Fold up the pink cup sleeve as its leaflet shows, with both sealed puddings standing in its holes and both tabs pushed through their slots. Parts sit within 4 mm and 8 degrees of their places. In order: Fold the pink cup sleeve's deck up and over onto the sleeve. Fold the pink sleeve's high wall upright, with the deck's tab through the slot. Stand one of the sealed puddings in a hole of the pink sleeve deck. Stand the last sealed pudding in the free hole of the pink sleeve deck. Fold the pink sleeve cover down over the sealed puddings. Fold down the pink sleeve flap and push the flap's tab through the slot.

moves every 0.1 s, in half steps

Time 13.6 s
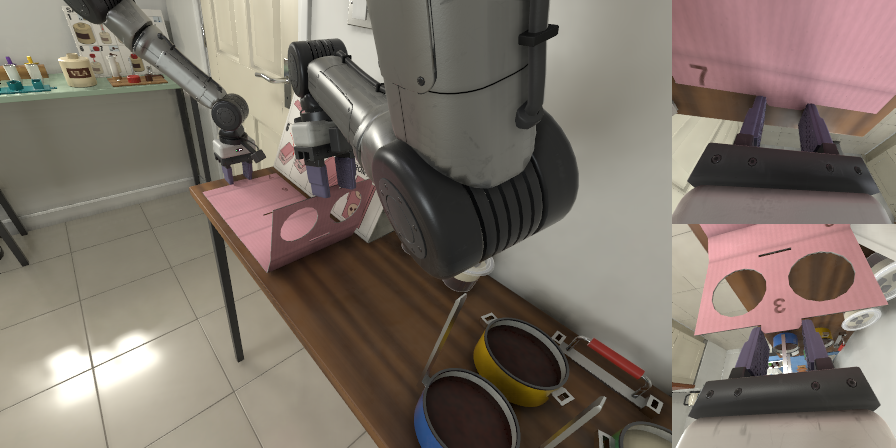C537 R503566364520595475578500562043e524526297 L440611443500600500422500438043e382508439

R432498582505500505500e464504584
R431512584507500506500
R434528580507500506500
R439544575507500506500
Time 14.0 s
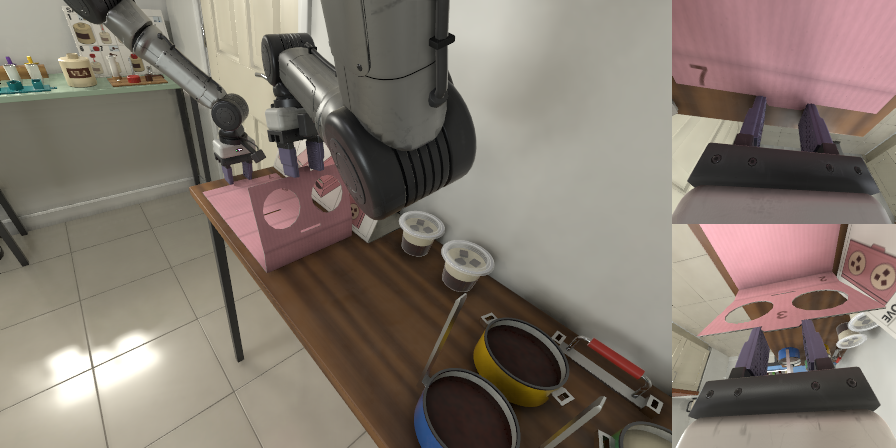C537 R489569382517596479578500562043e515527314 L440611443500600500422500438043e382508439

R445556566505500505500
R456570552505500505500
R467580540507500506500
R479586522509500506500
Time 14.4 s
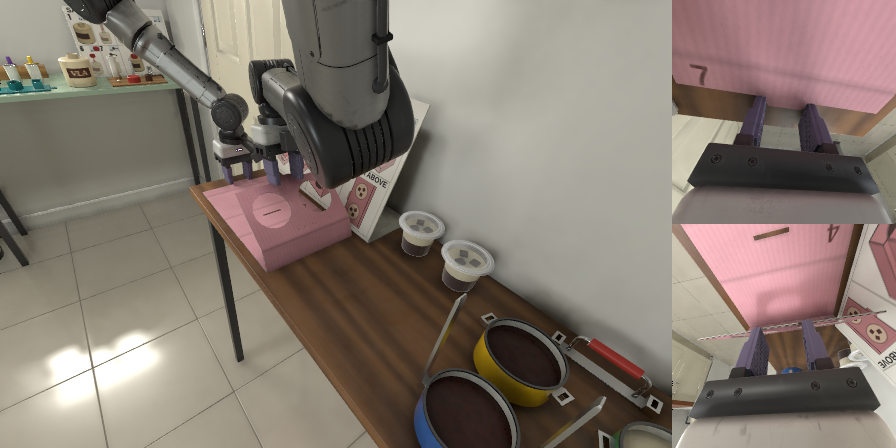C537 R480583393513598484578500562043e505526325 L441611442500600500422500438043e382508439

R489584512510500508514
R498574502510500510507
R501564496512500511500
R504544493519500516500
